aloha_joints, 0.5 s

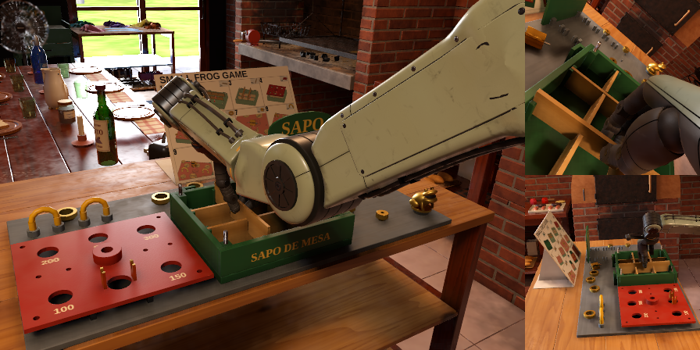R joints -20 44 54 -39 -100 89, 744 100 92, -1 -3 -100, 25 -97 2, 0, tips 19 47 148, 30 67 150, 8 66 150, -13 52 68. Torso joints 789. Base. Camera -85 308 522, 88 -27 -39, -28 -96 3
[-0.344, 0.771, 0.939, -0.677, -1.743, 1.545, 0.00, 0.019, 0.047, 0.148, 0.030, 0.067, 0.150, 0.008, 0.066, 0.150, -0.013, 0.052, 0.068, 0.789, 0.000, 0.000, 0.000]

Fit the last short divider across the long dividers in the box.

[-0.344, 0.770, 0.908, -0.674, -1.718, 1.565, 0.00, 0.019, 0.066, 0.141, 0.028, 0.056, 0.146, 0.007, 0.056, 0.145, -0.013, 0.052, 0.068, 0.789, 0.000, 0.000, 0.000]
